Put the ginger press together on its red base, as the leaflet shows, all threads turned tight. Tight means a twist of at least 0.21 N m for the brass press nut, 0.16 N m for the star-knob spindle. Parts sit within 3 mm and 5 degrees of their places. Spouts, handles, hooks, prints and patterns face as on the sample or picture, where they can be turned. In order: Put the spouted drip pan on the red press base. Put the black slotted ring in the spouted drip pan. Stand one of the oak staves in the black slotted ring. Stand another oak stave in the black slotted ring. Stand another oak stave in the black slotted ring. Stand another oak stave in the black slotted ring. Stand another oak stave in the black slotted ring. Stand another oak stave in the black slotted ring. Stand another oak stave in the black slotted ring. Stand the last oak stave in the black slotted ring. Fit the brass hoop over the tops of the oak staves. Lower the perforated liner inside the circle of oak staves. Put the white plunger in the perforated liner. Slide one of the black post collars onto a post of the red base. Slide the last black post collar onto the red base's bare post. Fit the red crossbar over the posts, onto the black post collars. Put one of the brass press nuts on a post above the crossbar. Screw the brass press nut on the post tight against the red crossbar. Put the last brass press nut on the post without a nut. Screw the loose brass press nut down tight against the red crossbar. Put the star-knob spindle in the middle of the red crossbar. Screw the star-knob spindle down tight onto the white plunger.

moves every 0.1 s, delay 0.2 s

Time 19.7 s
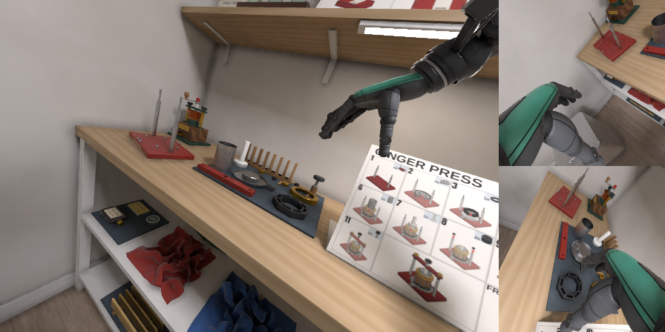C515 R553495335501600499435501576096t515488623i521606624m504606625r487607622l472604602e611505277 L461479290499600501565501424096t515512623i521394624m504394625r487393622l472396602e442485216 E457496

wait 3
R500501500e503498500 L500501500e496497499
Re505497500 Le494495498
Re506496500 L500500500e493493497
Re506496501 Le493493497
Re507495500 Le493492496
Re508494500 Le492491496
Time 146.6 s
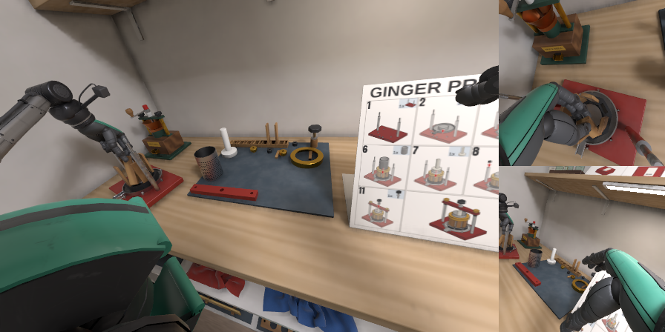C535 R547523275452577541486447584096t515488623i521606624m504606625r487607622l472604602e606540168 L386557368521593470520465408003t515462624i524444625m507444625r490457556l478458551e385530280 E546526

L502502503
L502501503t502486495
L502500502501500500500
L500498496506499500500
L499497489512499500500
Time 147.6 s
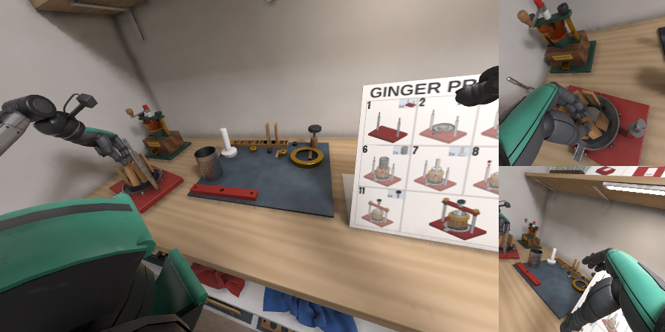C535 R547524275452577541486447584096t515488623i521606624m504606625r487607622l472604602e606540168 L387557363522597497521492403003t515462624i524444625m507444625r490457556l478458551e383539262 E546526

L499502493506500500500e503521490
L500501497
hold
hold
hold
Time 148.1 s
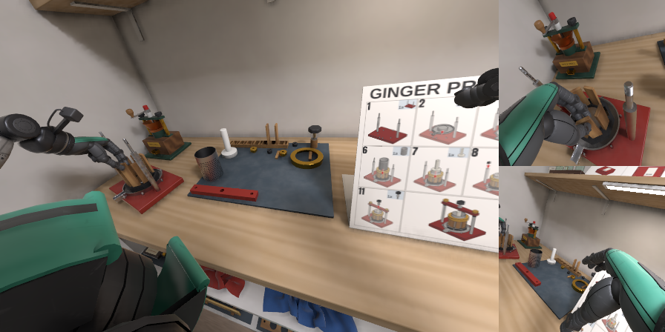C535 R547524275452577541486447584096t515488623i521606624m504606625r487607622l472604602e606540168 L387558360523597508521503402003t515462624i524444625m507444625r490457556l478458551e384549256 E546526

L500500500e501506501
L500502499500501500500e502511501
L501505499501502500500e502511503
L501506499e502510501
L500506499e502508500
Re500500499 L500505499t501490497i499506498m499506497
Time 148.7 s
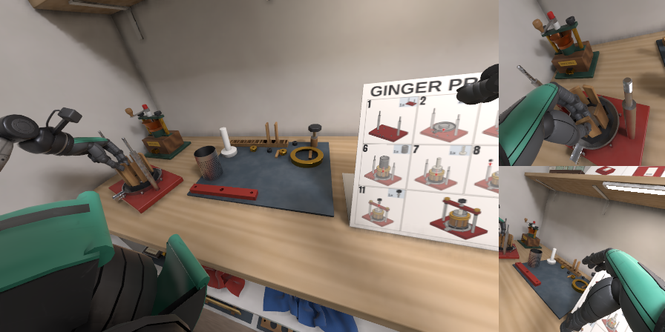C535 R547523275452577541486447584096t515488623i521606624m504606625r487607622l472604602e606540168 L387559359523597509520504402003t515462624i524444625m507444625r490457556l478458551e384553256 E546526

Lt500497499i500502499m500502499
L500500500t500501500i500499500m500499500
Lt500501500i500498500
Lt500501500i500498500m500498500
Lt500502500i500497500m500497500
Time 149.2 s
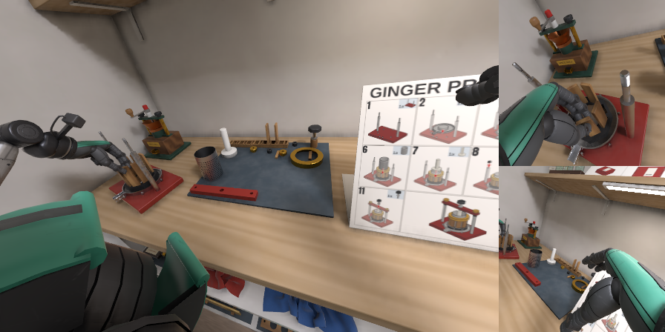C535 R547524275452577541486447584096t515488623i521606624m504606625r487607622l472604602e606540168 L387561359523597509520504402006t515464625i524443625m507443626r490457556l478458551e385553256 E546526

Lt500505500i500495500m500495500r500501501l500501501
Lt500504500i500496500r500500503
Li500498500m499498500r500501504l501502505
Lr500503504l501501504
Lr500502506l501502504
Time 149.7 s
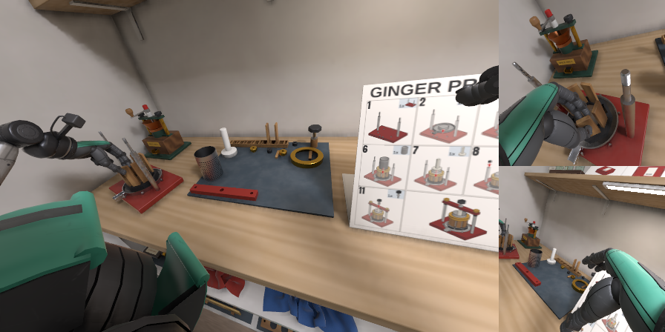C535 R547523275452577541486447584096t515488623i521606624m504606625r487607622l472604602e606540168 L387561359523597509520504402016t515468625i524438625m507438626r490458558l478459552e385553256 E546526

L500497500r500500504l500501505
L500493500t500501500i500499500m500499500r500499504
L502489502500502501500r500500502
L505486504500504501500t500501500
L510483506500508502500r500501501
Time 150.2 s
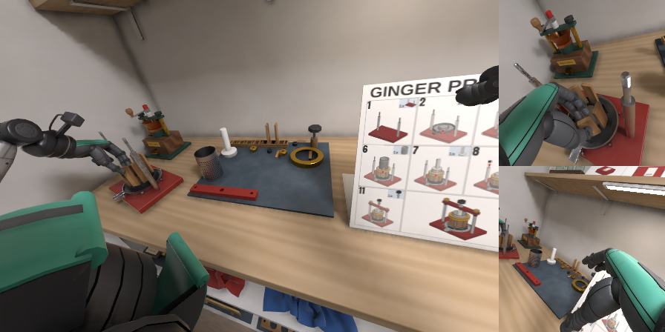C535 R547523275452577541486447584096t515488623i521606624m504606625r487607622l472604602e606540168 L387559359523597509520504402017t515469625i524437625m506437626r490459565l478461559e384552257 E546526

L515482509500511503500e498492519
L519483513500514503500e499493525
L522484515500517504500
L524486516500518504500
L526485516500518504500
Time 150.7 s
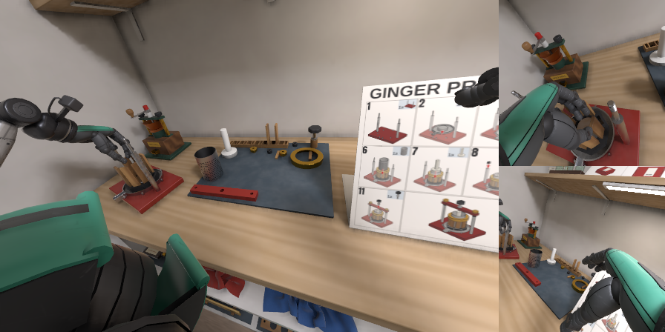C535 R547524275452577541486447584096t515488623i521606624m504606625r487607622l472604602e606540168 L394551364520598504501504400018t515469625i524437625m506437626r490460566l478461559e384548268 E546526

L529488516500518504500
L532491515501518505500
L535495515502518504500
L538498514502518504500
L541500514502519504500
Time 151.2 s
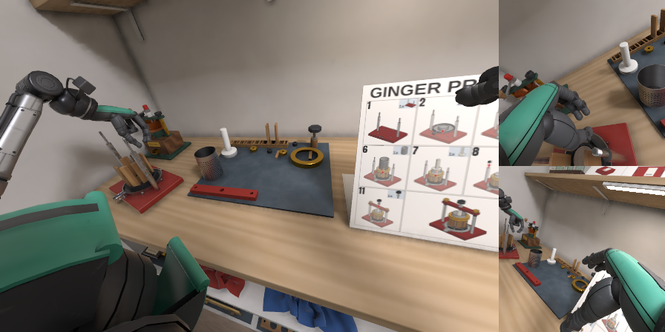C535 R547524275452577541486447584096t515488623i521606624m504606625r487607622l472604602e606540168 L409545372512599499467503406018t515469625i524437625m506437626r490460566l478461559e386542282 E546526

L543501513502519504500e510498527
L543501513502518504500e511497527
L543502514503518504500
L543503514503518503500
L543504513503518503500
